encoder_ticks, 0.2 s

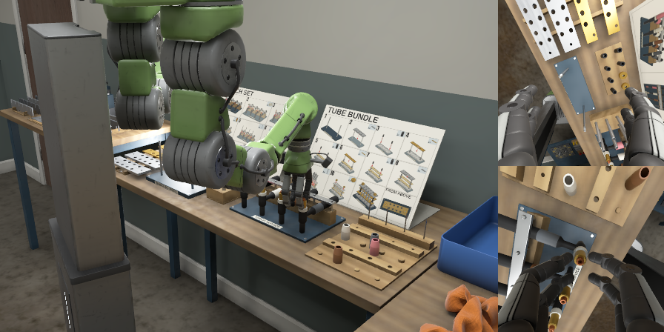R joints -33 -8 60 55 129 136 -57, 444 43 953, 0 0 -100, -77 -63 0, 22, tips 18 -19 147, 18 19 146, -18 19 146, -18 -19 146. L joints 61 -5 80 41 111 159 -135, 301 588 1069, 0 0 -100, 100 -9 0, 126, tips 18 74 147, 18 -74 147, -18 -74 147, -18 74 147. Torso joints 804. Base. Camera -263 -995 1529, 44 82 -35, 88 -48 0
1668,1959,2733,2670,3511,3600,1397,22,18,-19,147,18,19,146,-18,19,146,-18,-19,146,2737,1993,2963,2516,3307,3852,512,126,18,74,147,18,-74,147,-18,-74,147,-18,74,147,804,0,0,2048

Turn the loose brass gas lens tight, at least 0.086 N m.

1672,1911,2801,2634,3532,3570,1060,23,18,-19,147,18,19,146,-18,19,146,-18,-19,146,2737,1993,2962,2517,3307,3852,512,126,18,74,147,18,-74,147,-18,-74,147,-18,74,147,804,0,0,2048
